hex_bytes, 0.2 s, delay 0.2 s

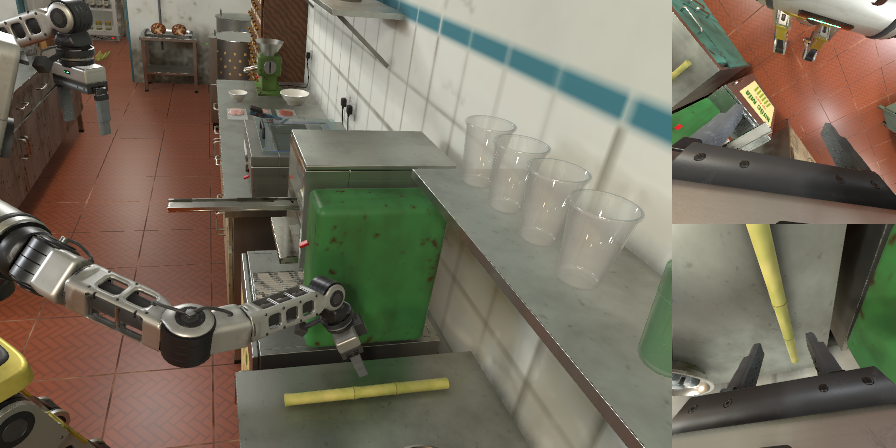R 122 816 857, 41 91 9, -22 0 98, 60. L -492 388 1055, 0 100 0, -84 0 54, 110. Camera 936, 4 49 87, 100 -9 0

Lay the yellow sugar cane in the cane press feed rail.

8027FF90D800800800757800800800800800800000
